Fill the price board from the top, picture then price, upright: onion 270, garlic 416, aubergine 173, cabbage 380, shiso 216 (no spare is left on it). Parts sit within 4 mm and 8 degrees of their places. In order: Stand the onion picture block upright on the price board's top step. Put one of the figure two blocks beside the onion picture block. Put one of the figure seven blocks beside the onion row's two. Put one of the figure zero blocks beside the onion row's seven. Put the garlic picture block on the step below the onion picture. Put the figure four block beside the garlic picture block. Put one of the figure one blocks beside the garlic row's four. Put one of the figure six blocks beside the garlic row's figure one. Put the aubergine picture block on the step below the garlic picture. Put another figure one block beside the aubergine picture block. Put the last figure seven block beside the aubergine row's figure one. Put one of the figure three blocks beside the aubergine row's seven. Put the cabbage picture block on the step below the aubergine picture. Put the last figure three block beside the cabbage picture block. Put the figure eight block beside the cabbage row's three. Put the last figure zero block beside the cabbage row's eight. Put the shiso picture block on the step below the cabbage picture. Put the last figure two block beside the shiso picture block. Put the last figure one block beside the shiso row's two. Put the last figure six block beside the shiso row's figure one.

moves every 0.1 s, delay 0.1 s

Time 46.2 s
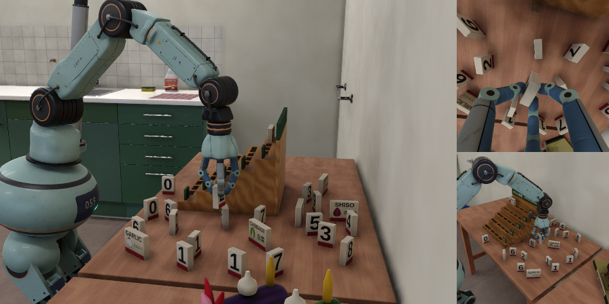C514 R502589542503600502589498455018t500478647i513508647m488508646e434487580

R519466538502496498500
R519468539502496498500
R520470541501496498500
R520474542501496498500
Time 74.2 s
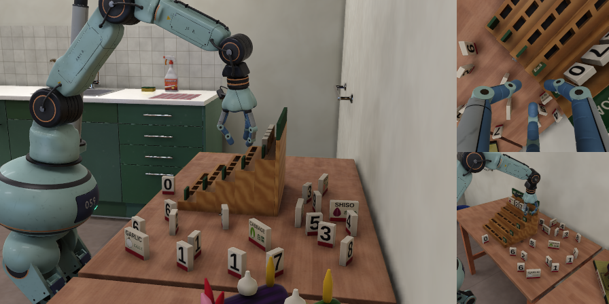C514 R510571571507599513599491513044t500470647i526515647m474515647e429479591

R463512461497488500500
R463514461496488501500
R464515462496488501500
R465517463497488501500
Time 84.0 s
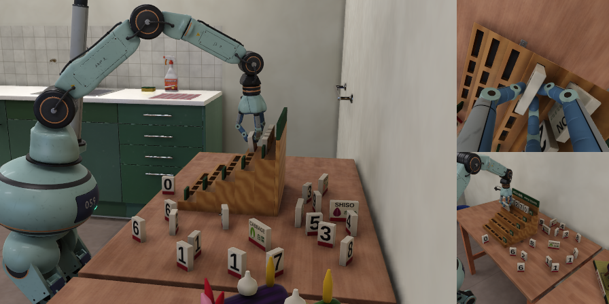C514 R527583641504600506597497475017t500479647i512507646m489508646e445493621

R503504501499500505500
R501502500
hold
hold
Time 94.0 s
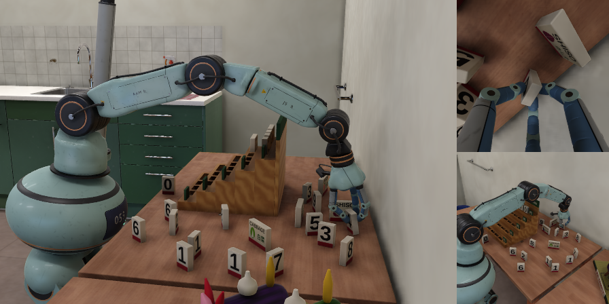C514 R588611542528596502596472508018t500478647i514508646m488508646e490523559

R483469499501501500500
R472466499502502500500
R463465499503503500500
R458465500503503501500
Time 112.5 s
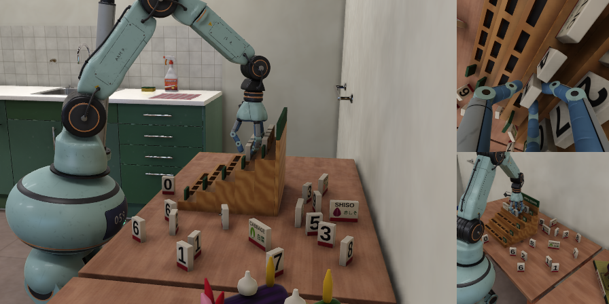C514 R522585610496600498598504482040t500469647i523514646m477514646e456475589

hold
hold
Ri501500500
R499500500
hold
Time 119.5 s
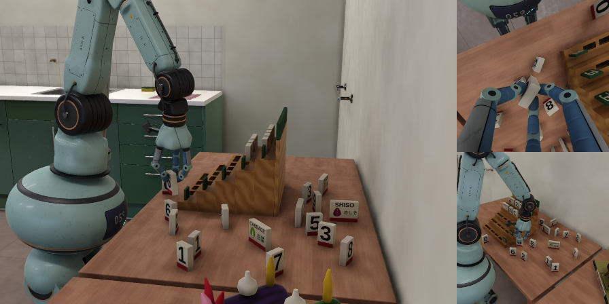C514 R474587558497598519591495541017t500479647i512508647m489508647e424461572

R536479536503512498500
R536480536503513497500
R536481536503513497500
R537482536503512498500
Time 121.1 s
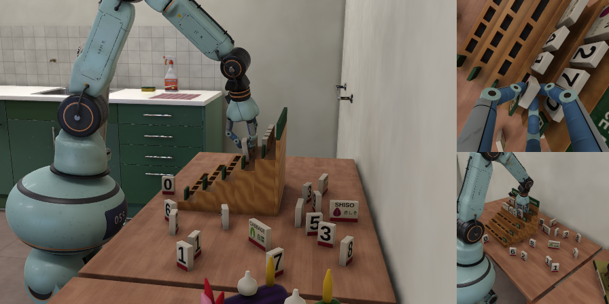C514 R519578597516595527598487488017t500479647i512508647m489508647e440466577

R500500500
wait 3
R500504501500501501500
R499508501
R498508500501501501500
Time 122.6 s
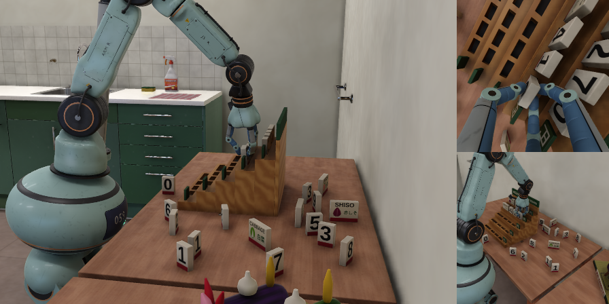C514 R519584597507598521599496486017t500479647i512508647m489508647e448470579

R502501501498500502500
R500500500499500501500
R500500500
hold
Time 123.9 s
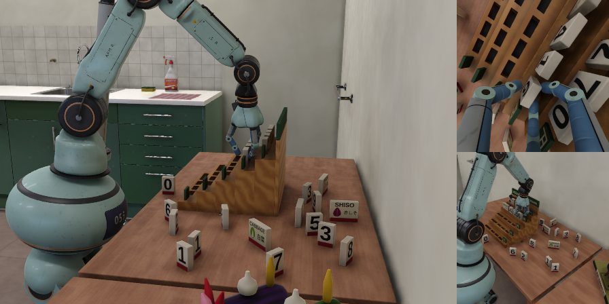C514 R520583597503598519599500486044t500467647i525515646m476515647e448470579

R499478494t500502500
R498476485500501500500
R499478470500502500500m499500500
R500481456499503501500
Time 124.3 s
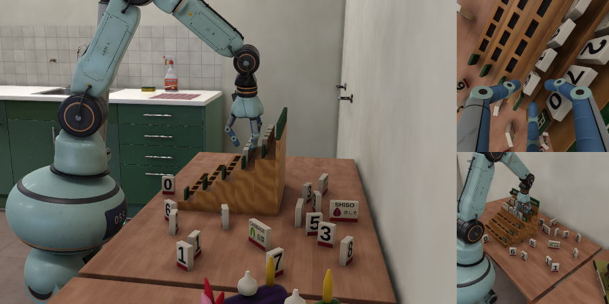C514 R519574593504598519599499485045t500469647i526515647m474515647e442467577

R502485449499504501500
R505488447499504501500
R510492449499504502500
R516497453498505502500
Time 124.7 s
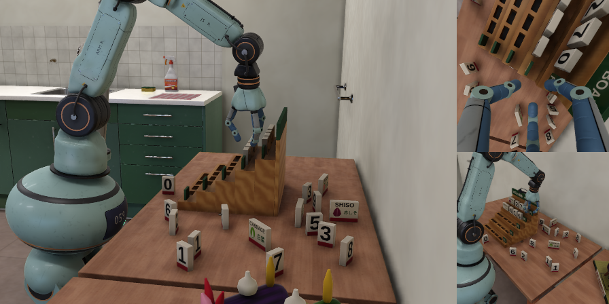C514 R521567568503598518598501479045t500469647i526515647m474515647e443468571

R526503462497505502500
R535510474497504503500
R544516486497504503500
R548521494496504503500
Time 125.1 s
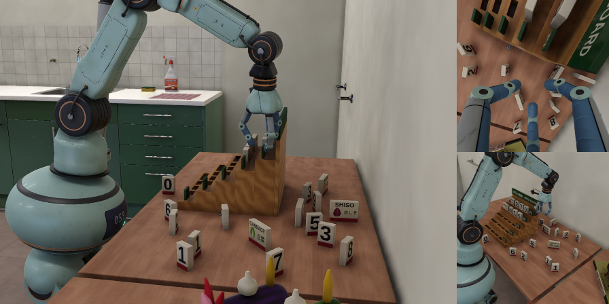C514 R535571555499599514596505472045t500469647i526515647m474515647e457477566

R547526500496503503500
R545531504496502502500
R536538508495500500500
R524543510495497498500
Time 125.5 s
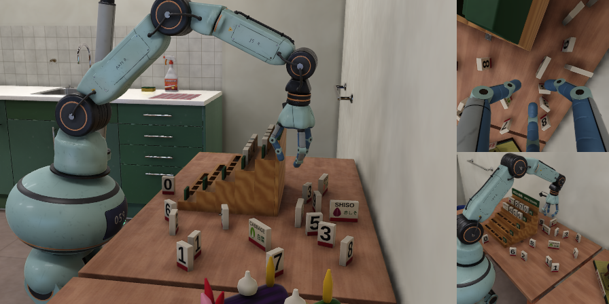C514 R552582555496599509595507468045t500469647i526515647m474515647e475494566

R511544511495496497500
R503541511495496497500
R499530508496496497500
R498520505498497498500
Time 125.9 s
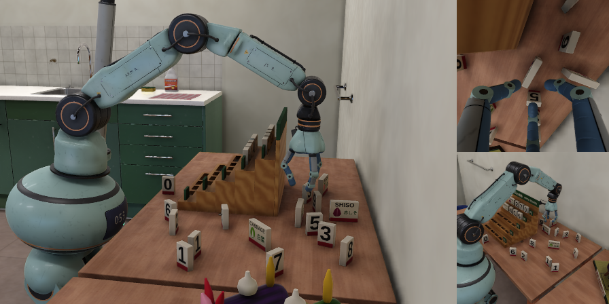C514 R556601559498600501597502474045t500469647i526515647m474515647e480500569

R499510503
hold
hold
R499500500
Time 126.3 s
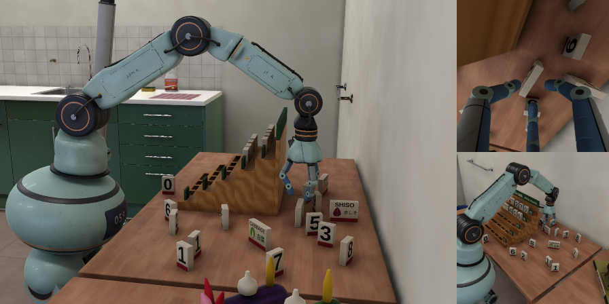C514 R556604560499600501597501475045t500469647i526515647m474515647e481500569

hold
R500500500
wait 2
R500507500499500500500
R501515500
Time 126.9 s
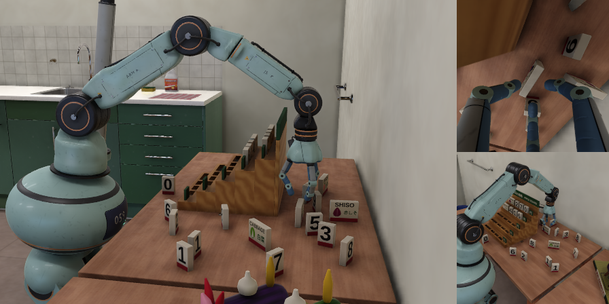C514 R556605560499600500597501475045t500469647i526515647m474515647e481501569

R501520501
R501521500500499499500
R499518500
R499513500
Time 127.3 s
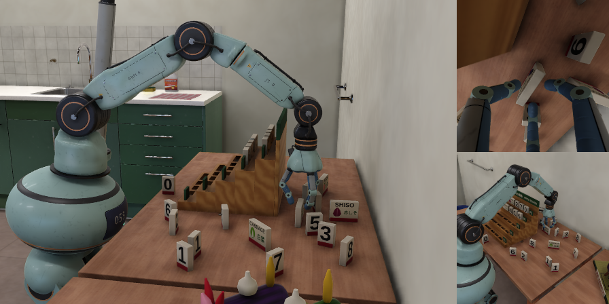C514 R556613560500600500597500476045t500469647i526515647m474515647e483505569

R500507500
hold
hold
hold
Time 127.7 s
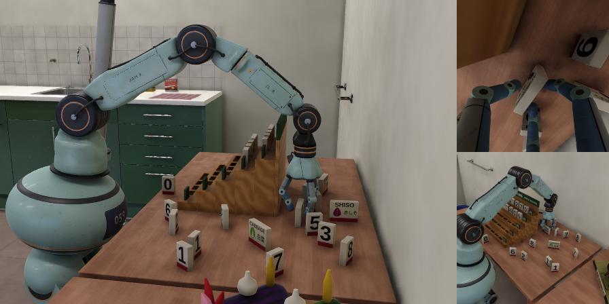C514 R557615560500600500597500476045t500469647i526515647m474515647e484506569

Rt500510500i492495501m508495501
hold
Ri491495501m509495501
Ri492495499m509495499
hold
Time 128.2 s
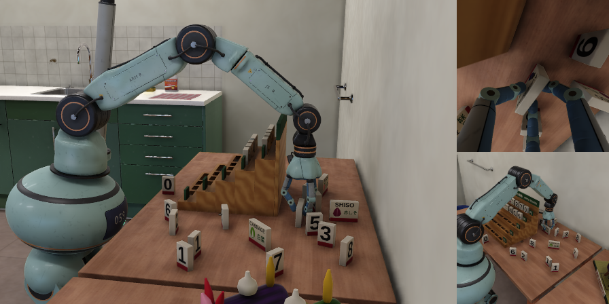C514 R557615560500600500597500476025t500479647i518510648m482510648e484505569

hold
Ri494497498m505497498
Rt500502499i493496497m506496497
Rt500503499i492495497m506496497
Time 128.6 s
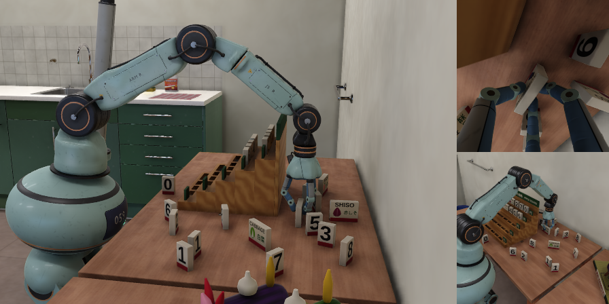C514 R557615560500600500597500476020t500478647i513508647m486508647e484505569

Rt500505498i493495496m506496496
Rt500506498m505496497
Rt500507497i497497498m503497498
R500498500
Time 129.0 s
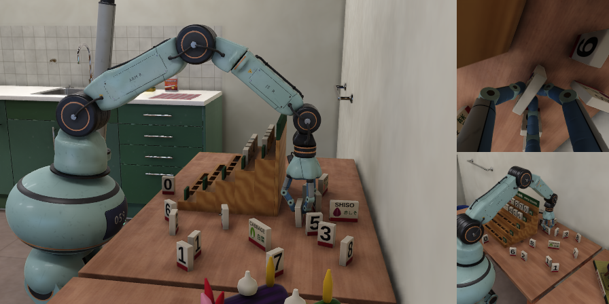C514 R557615560500600500597500476016t500478647i511507646m488507646e484506569

R500491500
R500481499500501500500
R502468496501502501500
R503456492503504503500
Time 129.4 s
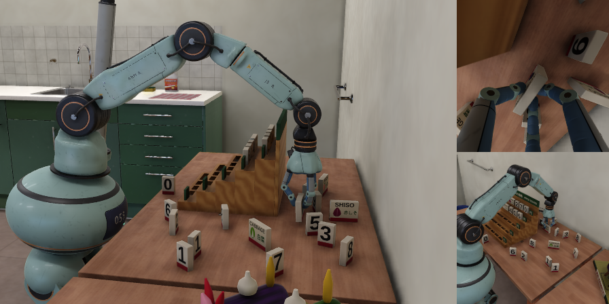C514 R557607560500600500597500475017t500478647i511507646m488507646e482502569

R500449489505505504500
R494448488505505504500
R482451489505505504500
R470457492504504503500
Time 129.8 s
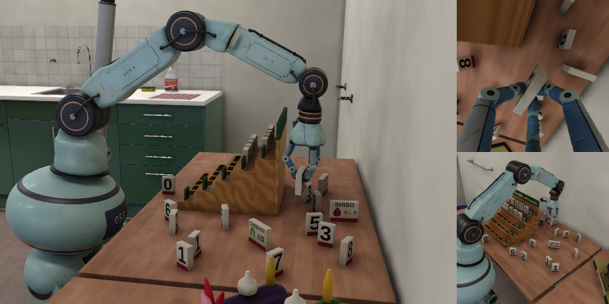C514 R551583555494599509594508467017t500478647i511508646m488507646e476495565

R460465496503502501500
R453472501502500499500
R449478509501499498500
R450483517501498498500
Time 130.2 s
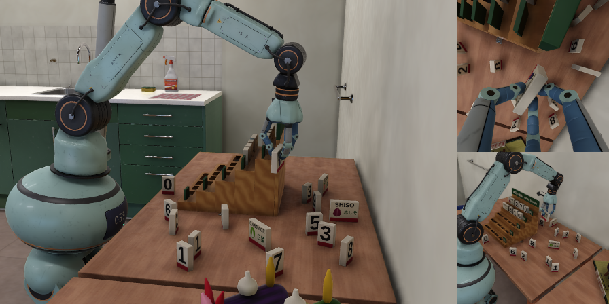C514 R534572556496599511594507467017t500479647i511508646m488507646e458477567

R455485528501498498500
R463486537500498498500
R471489545499497498500
R478492549499497499500
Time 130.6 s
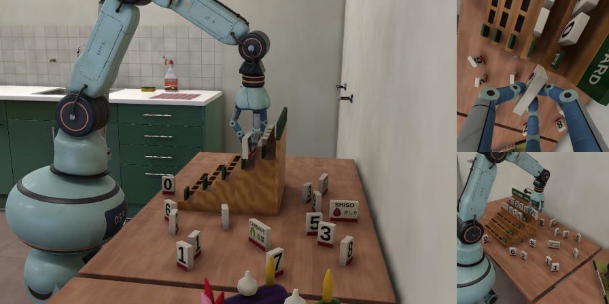C514 R518567571500599510595503470017t500479647i511508646m488507646e440467573

R484496553499497499500
R488499554499498498500
R492503555499498497500
R494506555499497498500
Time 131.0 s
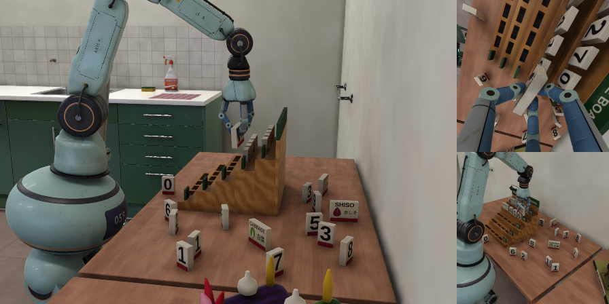C514 R512566594503600508596499474017t500479647i511508646m488507646e434464579

R497510555499497498500
R499513554500498497500
R500515553500498497500
R501517552499498497500
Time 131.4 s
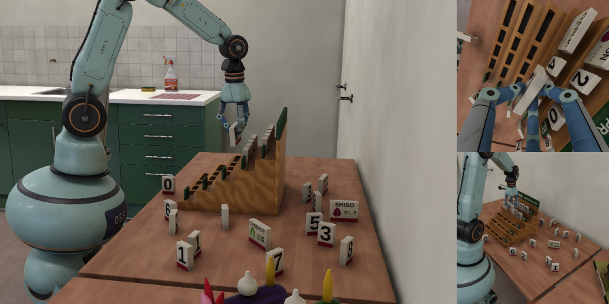C514 R512571618507600506597495477017t500479647i511508646m488507646e438466585

R503519552499498497500
R503520551499497498500
R502521545499498498500
R501520535499499498500
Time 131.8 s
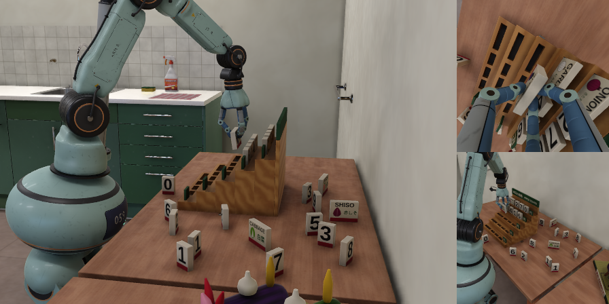C514 R513581641510599503598491480017t500479647i511508646m488507646e446471596

R501519520500499499500
R501516508
R500509501
hold
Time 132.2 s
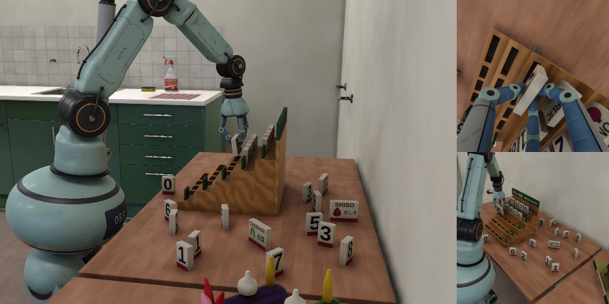C514 R513587645511599503598490481017t500479647i511508646m488507646e450474600

hold
hold
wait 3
R501502501501498500500
R502504502502497500500
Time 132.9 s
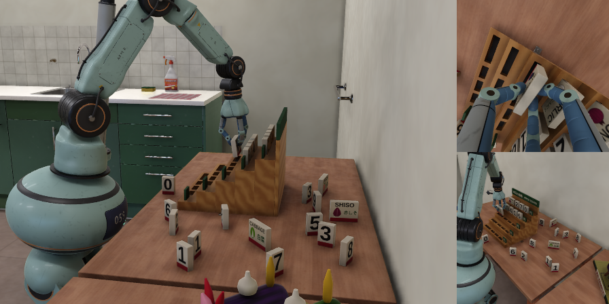C514 R513587645511599504598490482017t500479647i511508646m488507646e450474600

R502505501
R500505500
R498506499
R497505498
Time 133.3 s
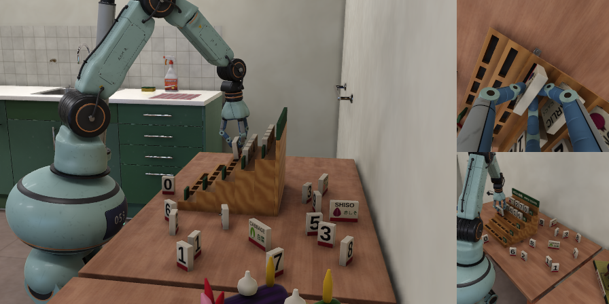C514 R514589645511599505598490484017t500479647i511508646m488507646e451475600

R497504497
R497504497
R500505500499500502500
R503506502498500505500
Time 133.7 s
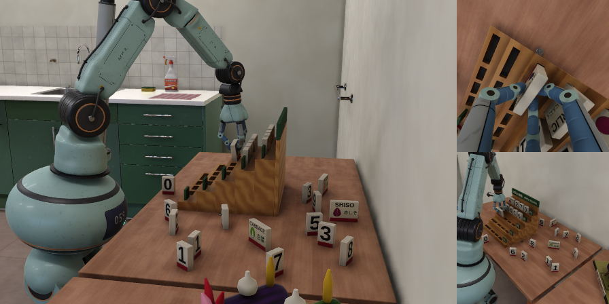C514 R513591644510599505598491484017t500479647i511508646m488507646e452475601

R505507502497500507500
R506506502498500507500
R503504501499501505500
R501501500
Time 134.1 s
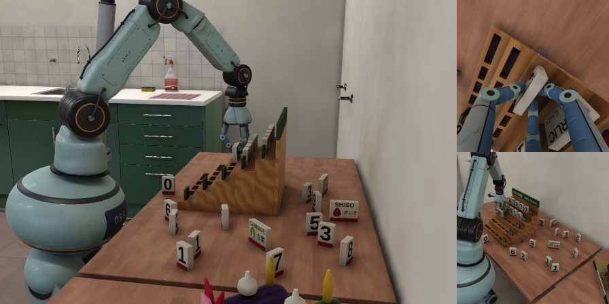C514 R514594645500600502599500483017t500479646i511508646m488507646e457480603

R500500500500500501500
hold
hold
Rt500501500i502500501m499500501
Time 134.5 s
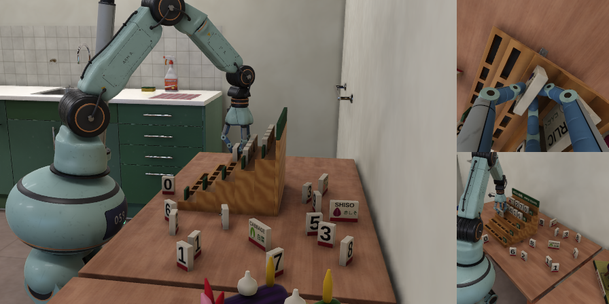C514 R514594645499600502599501483017t500479646i511508646m488507646e457480604

Rt500501500i501500500
Rt500499500i501500500m499500500
Rt500497499i502501499m498501499
R500500500t500495500i504502500m496502500
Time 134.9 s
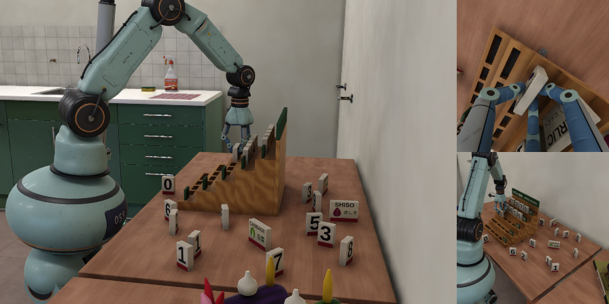C514 R514594645499600502599501483019t500477647i512509646m488508646e457480604

R499497500t500488500i514507500m486508500
R499490500t500493500m487506501
R500484499t500497500
R499481495
